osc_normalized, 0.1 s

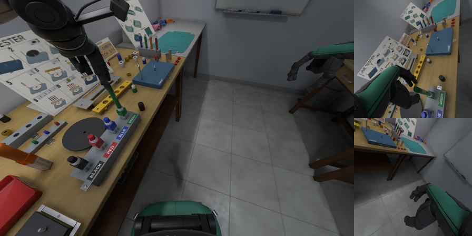R 491 -423 201, 0 0 -100, 98 20 0, 47, tips 15 16 125, 24 77 125, 6 78 125, -9 41 66, -21 39 60. L 485 203 218, -1 0 -100, -90 -44 1, 27, tips 14 -26 125, 24 -68 125, 6 -67 125, -10 -41 66, -22 -39 59. Base. Camera 167 -3 427, 63 -2 -78, -3 -100 1

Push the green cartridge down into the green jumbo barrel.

[0.000, 0.000, 0.000, 0.000, 0.000, 0.000, 0.03, 0.000, 0.000, 0.000, 0.000, 0.000, 0.000, 0.000, 0.000, 0.000, 0.000, 0.000, 0.000, 0.000, 0.000, 0.000, 0.029, 0.016, 0.023, -0.001, -0.003, 0.000, 0.45, 0.000, 0.000, 0.000, 0.000, 0.000, 0.000, 0.000, 0.000, 0.000, 0.000, 0.006, 0.001, 0.000, 0.000, 0.000, 0.000, 0.000, 0.000]
